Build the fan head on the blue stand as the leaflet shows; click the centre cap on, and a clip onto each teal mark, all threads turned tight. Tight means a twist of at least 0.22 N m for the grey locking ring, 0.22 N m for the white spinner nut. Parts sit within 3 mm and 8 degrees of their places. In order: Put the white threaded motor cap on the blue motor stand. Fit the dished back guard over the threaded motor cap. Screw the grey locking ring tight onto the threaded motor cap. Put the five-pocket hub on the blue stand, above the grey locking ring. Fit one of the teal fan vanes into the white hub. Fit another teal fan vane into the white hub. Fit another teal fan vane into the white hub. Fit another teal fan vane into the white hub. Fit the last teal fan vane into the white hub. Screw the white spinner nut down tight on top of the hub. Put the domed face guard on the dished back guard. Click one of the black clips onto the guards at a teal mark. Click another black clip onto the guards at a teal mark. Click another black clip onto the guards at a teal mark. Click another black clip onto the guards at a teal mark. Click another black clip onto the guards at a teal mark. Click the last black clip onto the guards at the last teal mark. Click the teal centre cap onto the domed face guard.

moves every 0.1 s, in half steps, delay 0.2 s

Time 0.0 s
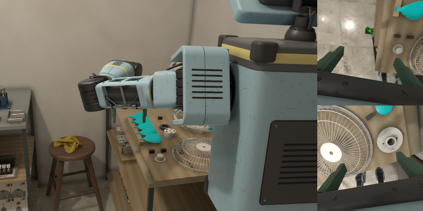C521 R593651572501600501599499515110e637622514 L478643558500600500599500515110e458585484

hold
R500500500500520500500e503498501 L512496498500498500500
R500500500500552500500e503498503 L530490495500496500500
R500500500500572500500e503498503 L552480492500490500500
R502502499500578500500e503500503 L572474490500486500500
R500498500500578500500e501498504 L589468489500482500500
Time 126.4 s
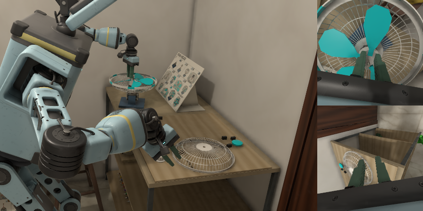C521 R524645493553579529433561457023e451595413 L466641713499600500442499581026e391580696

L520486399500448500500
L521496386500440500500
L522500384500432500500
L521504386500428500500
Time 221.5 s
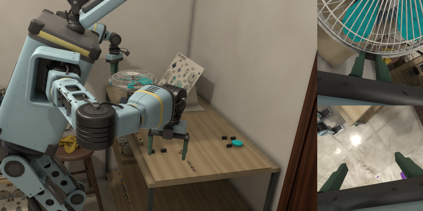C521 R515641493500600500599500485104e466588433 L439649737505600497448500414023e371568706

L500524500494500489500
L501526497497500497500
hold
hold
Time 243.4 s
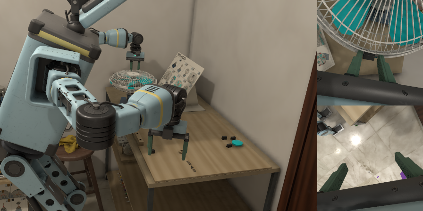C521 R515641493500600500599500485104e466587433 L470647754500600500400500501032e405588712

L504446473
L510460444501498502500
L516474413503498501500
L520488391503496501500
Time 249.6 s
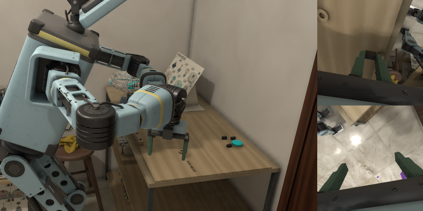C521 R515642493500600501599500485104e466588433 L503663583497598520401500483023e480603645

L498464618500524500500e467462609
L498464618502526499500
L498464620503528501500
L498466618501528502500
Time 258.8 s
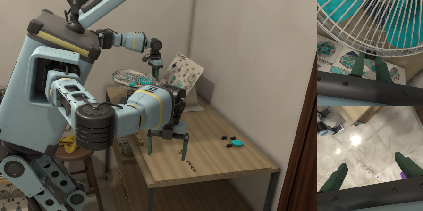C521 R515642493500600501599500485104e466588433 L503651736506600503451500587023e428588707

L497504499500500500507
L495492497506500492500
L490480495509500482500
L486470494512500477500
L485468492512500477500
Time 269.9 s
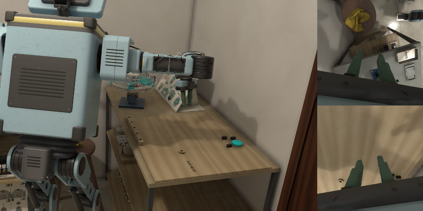C521 R551655642513597482581500559032e548584577 L356630692500600500474500403032e288580656

R608528449485534492500
R604528450487532493500
R595530455489528493500
R580534462490524495500
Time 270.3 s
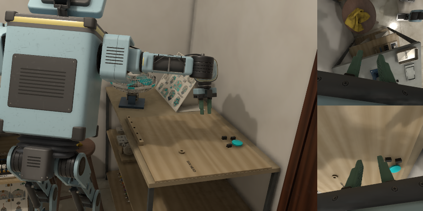C521 R575661631511594468594501535032e548585578 L356630692500600500474500403032e288580656

R560540472492518496500
R539542483495512497500
R519538494
R506532498497502499500
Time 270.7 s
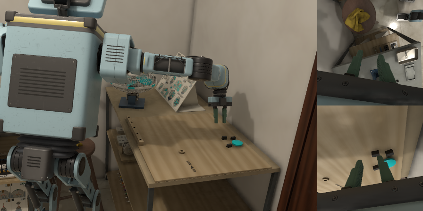C521 R589669624508592461598500521032e548589584 L356630692500600500474500403032e288580656

R500518500
hold
hold
R506506486
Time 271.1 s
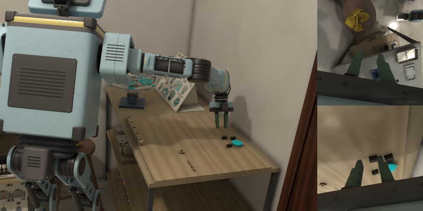C521 R590673624508591460598500520032e548591587 L356630692500600500474500403032e288580656

R512512471
R514516466500498500500
R511518469
R507522475
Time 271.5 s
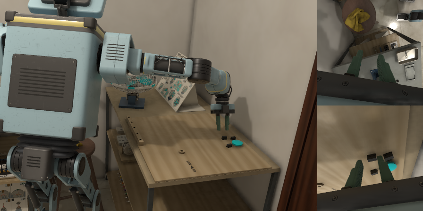C521 R592676619509591460598500521032e548591584 L356630692500600500474500403032e288580656

R505524484
R503518491
R501512496
R499506498
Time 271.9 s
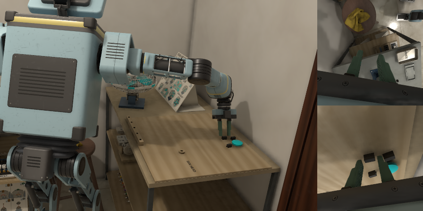C521 R593680615509591460598500521032e548591584 L356630692500600500474500403032e288580656

hold
hold
R500500500500500500468
hold
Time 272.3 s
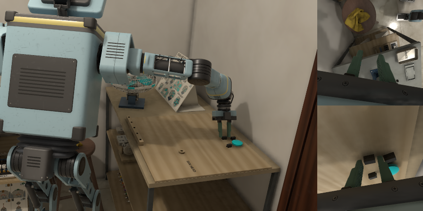C521 R593681615509591460598500521032e548592584 L356630692500600500474500403032e288580656

hold
hold
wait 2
R500476500
R498450501
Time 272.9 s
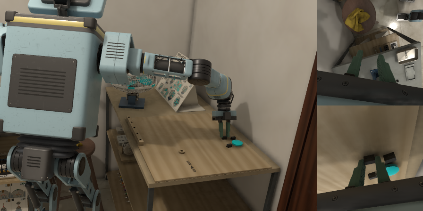C521 R593681615509591460598500521023e548592584 L356630692500600500474500403032e288580656

R489434506
R473432515
R447438531500502500500
R423446548501504502500
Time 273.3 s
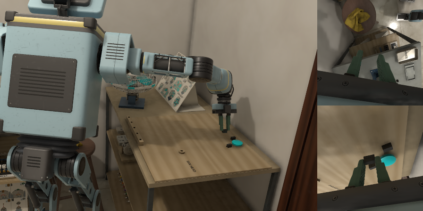C521 R590668616509591460598500521023e548586578 L356630692500600500474500403032e288580656

R407456557499506503500
R400462561498506501500
R396466562498506501500
R394466563499506503500
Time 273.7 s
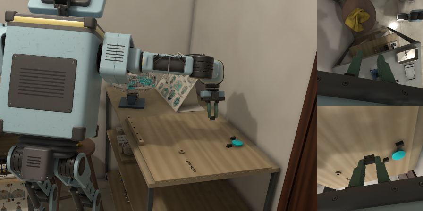C521 R571658628508591460598499518023e548585578 L356630692500600500474500403032e288580656

R394464563501506502500
R394464563501506502500
R394464563498506501500e494514561
R396466562498508501500
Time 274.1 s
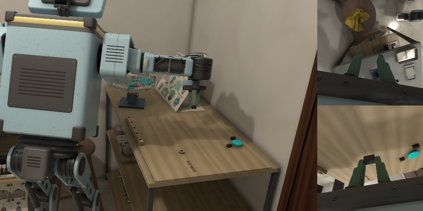C521 R545649643506591460599500513023e548588587 L356630692500600500474500403032e288580656

R397464564
R396466562499506503500
R396464562501508502500
R395464560500508500500e470498585
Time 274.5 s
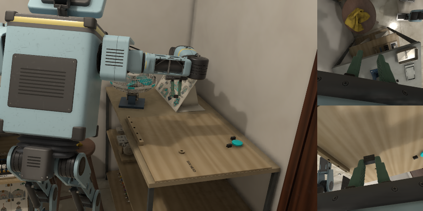C521 R525642655504591459600500509023e545591603 L356630692500600500474500403032e288580656

R396466562500506500500e463486589
R396468562501506502500e457478589
R392474564499506503500e450464587
R392482564e439450591
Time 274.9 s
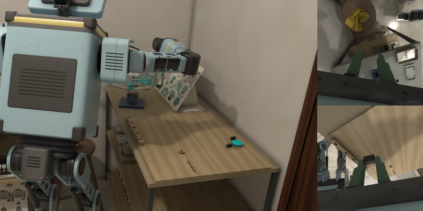C521 R502634668502591459600500504023e537589622 L356630692500600500474500403032e288580656

R395490565500504500500e434444582
R398498562502506499500e431452572
R416510552e435480560
R435520540501502502500e449502544
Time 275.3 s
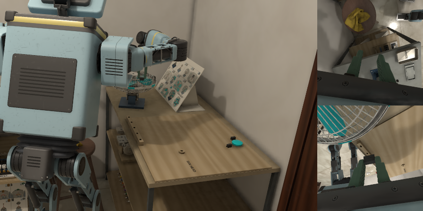C521 R479632682501591459600499500023e522579641 L356630692500600500474500403032e288580656

R467528521501502502500
R489528506
hold
R500506500
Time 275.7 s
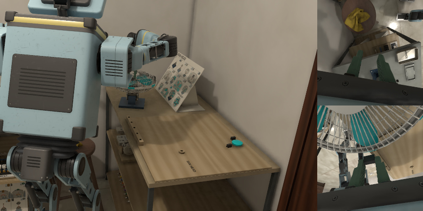C521 R470637687500591459600500499023e514580647 L356630692500600500474500403032e288580656

hold
R500500500
hold
hold
hold
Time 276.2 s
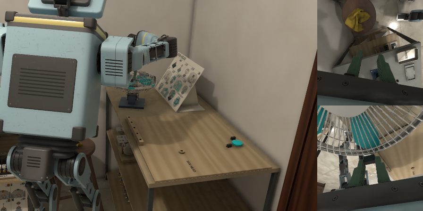C521 R470637687499591459600500499023e514580647 L356630692500600500474500403032e288580656

R502510487
R503518476500498500500
R503524478
R502524487
R501522496
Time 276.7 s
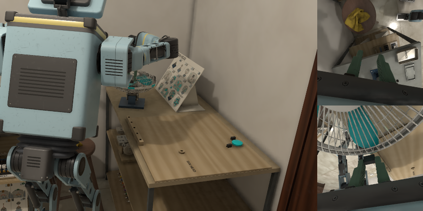C521 R470640684500591459600500500023e517582645 L356630692500600500474500403032e288580656

R500516500
R500510500
R500508500
hold
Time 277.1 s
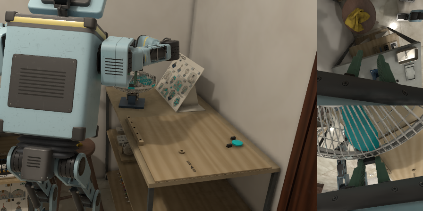C521 R470644683500591459600500500023e517584645 L356630692500600500474500403032e288580656

hold
hold
R500502500
R500502500500500500510
R500502500500500500508
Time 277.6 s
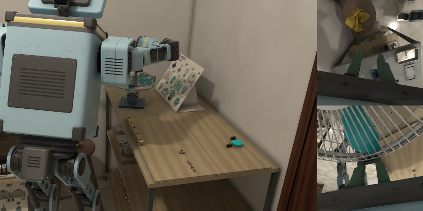C521 R470645683500591459600500500023e517584645 L356630692500600500474500403032e288580656

hold
hold
R500500500502500499500
R500500500515500500500
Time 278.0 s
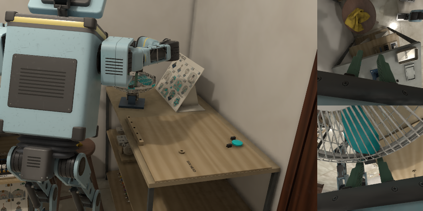C521 R470645683500591459600500500031e517584645 L356630692500600500474500403032e288580656

R500500500529500499500
R501500502537500499500
R501502502538500501500e533486466
R501502502536500501500
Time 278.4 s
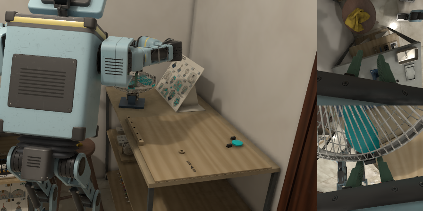C521 R470645683500597477600499500031e522583640 L356630692500600500474500403032e288580656

R501500502534500500500
R500500500521500500500
hold
hold
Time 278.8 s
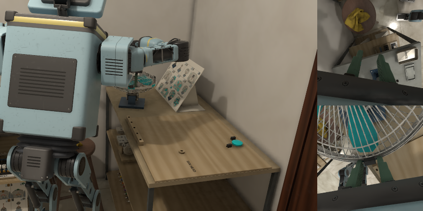C521 R470646684500600500600500500031e528582634 L356630692500600500474500403032e288580656

hold
R501502502
R501502502500500500469
hold
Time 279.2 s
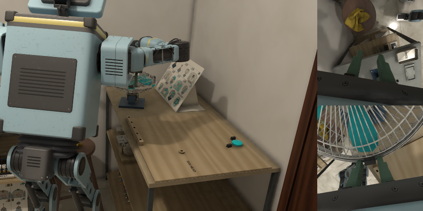C521 R470646684500600500600500500031e528582634 L356630692500600500474500403032e288580656

hold
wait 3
R500502500
R500504500502500499500
R499510496508500499500
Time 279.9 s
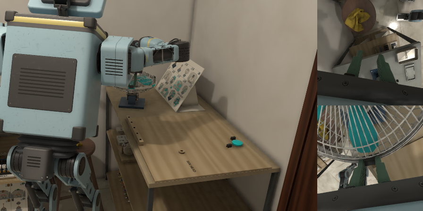C521 R470646684500600500600500500023e528582634 L356630692500600500474500403032e288580656

R499518492515500500500
R501524489519500500500
R501524491519500500500
R499522498
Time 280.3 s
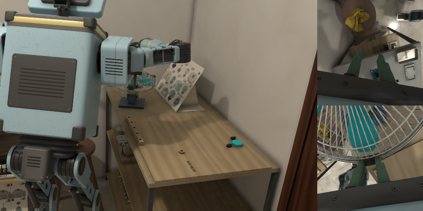C521 R470649683500600510600500500023e531583631 L356630692500600500474500403032e288580656

R500524500
R501524502500500500500
hold
hold
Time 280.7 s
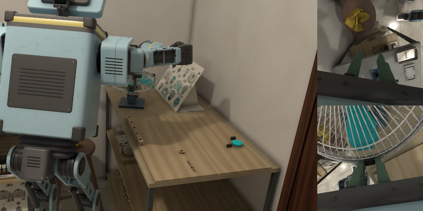C521 R470650682500599516600500500023e532584629 L356630691500600500474500403032e288580656

hold
R501512502496502501500
R501504502494502500507
R500492506485500500500
R500480513479500500500
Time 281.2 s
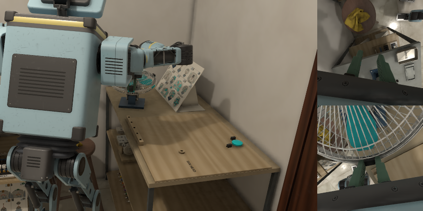C521 R470650682500599514600500500023e532584630 L356630692500600500474500403032e288580656

R501470516475500500500
R499468515475500500500
R499478509485500500500e485484517
hold
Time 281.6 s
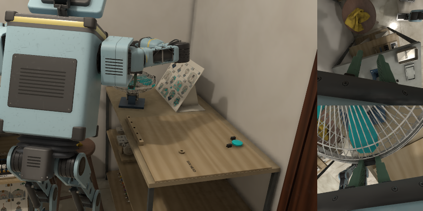C521 R470645685500600496600500500023e527582635 L356630692500600500474500403032e288580656

hold
hold
R499508496506500500500
R500516494511500501500
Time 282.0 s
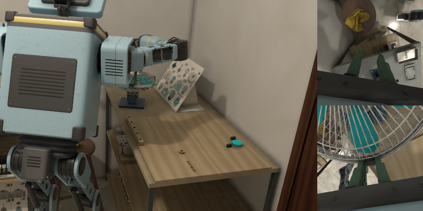C521 R470644685500600494600500500023e526581636 L356630692500600500474500403032e288580656

R501512496508500499500
R499504498502500499510
R498500501500500500509
hold
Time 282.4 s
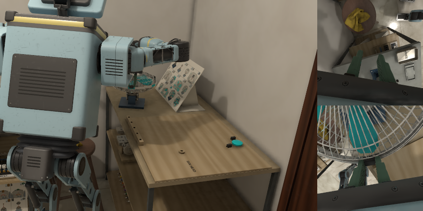C521 R470646684500600500600500500033e528582634 L356630692500600500474500403032e288580656

hold
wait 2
R500478500
R502456499500500500504
R510444497
